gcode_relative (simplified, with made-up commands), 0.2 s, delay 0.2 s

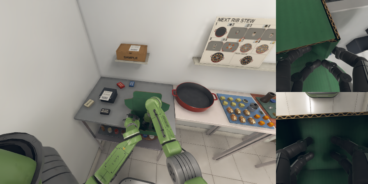R 490 -6 18, 1 0 -100, -2 100 0, 36, tips 18 -26 147, 18 26 146, -18 26 147, -18 -26 146. L 496 128 72, 76 20 -62, -3 96 27, 35, tips 18 22 146, 18 -30 147, -18 -9 147, -18 6 147. Base. Camera 106 14 754, 68 12 -72, 18 -98 0

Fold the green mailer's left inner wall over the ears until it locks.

T1 G91 G1 X0.0 Y0.0 Z0.0 A0.0 B0.0 C0.0 S52.2
T1 M100 (ring) 0.0 -1.1 -0.1
T2 G91 G1 X0.0 Y0.0 Z0.0 A0.0 B0.0 C0.0 S14.9
T2 M100 (thumb) 0.0 -1.5 -0.5
T2 M100 (index) 0.0 2.0 -0.5
T2 M100 (middle) 0.0 2.0 -0.9
T2 M100 (ring) 0.0 -1.4 -0.9
